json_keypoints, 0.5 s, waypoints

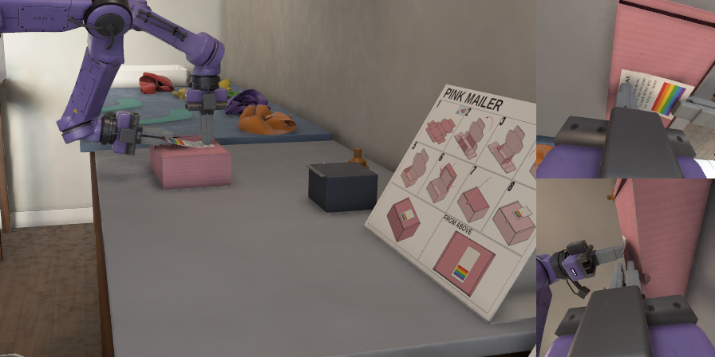R 493 -9 94, 99 1 -17, -17 0 -99, 9. L 589 -8 88, 1 0 -100, -100 -2 -1, 0. Base. Camera 304 -1638 401, 25 94 -24, 97 -26 1
{"right": {"points": [375.0, -9.5, 114.5, 495.7, -8.6, 108.0, 490.8, -8.7, 79.8]}, "left": {"points": [588.6, -7.9, 207.6, 579.3, -8.3, 87.6, 599.2, -7.9, 87.7]}, "base": [0.0, 0.0, 0.000]}

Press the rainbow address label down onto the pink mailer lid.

{"right": {"points": [327.7, -10.8, 109.4, 448.6, -11.5, 104.5, 443.2, -11.5, 73.4]}, "left": {"points": [589.0, -8.0, 203.0, 579.0, -8.1, 83.0, 599.0, -7.9, 83.0]}}
